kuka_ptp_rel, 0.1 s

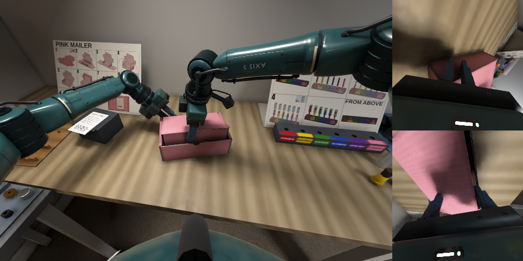R joints 110 13 -111 87 -73 63 -26, 502 17 883, 14 18 -97, -99 -6 -16, 75. L joints 81 26 -85 55 119 -67 24, 612 87 831, 4 -65 -76, 6 -76 65, 16. Torso joints 284. Base. Head 0 42. Camera 113 0 1219, 74 0 -67, -1 -100 0

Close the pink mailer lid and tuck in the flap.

R: PTP_REL {A1 -1.15, A2 -0.89, A3 0.57, A4 -2.71, A5 2.08, A6 2.28, A7 -2.45}
R: GRIP(96.0)
L: PTP_REL {A1 0.14, A2 0.21, A3 0.19, A4 -0.26, A5 0.10, A6 -0.47, A7 -0.28}
